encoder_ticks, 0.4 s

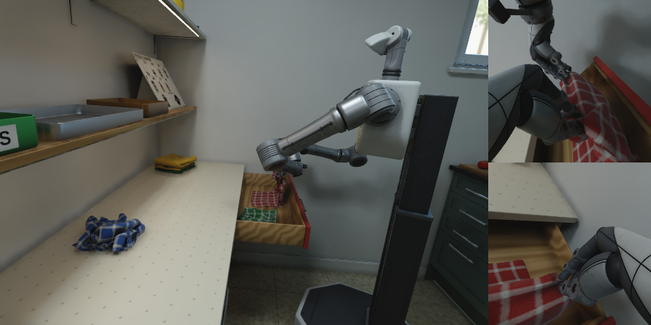R joints 7 36 -24 113 7 -73 60, 582 -335 851, 9 10 -99, 93 -35 4, 0, tips 18 44 134, 24 59 135, 6 58 135, -11 54 131. L joints 54 20 -95 98 -6 -40 64, 508 -181 848, 29 -19 -94, -38 87 -30, 1, tips 17 -39 135, 25 -56 136, 7 -56 136, -11 -52 132. Torso joints 800. Base. Camera 54 1237 1313, 42 -87 -26, -89 -46 7
2128,2462,1776,3334,2132,1218,2725,0,18,44,134,24,59,135,6,58,135,-11,54,131,2668,2277,972,3162,1985,1591,2772,1,17,-39,135,25,-56,136,7,-56,136,-11,-52,132,800,0,0,2048

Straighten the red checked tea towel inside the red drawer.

2162,2435,1760,3284,2115,1226,2728,0,19,54,131,24,54,133,7,56,134,-11,54,131,2665,2296,985,3128,1993,1649,2764,0,18,-47,133,24,-48,134,6,-52,134,-11,-52,132,800,0,0,2048
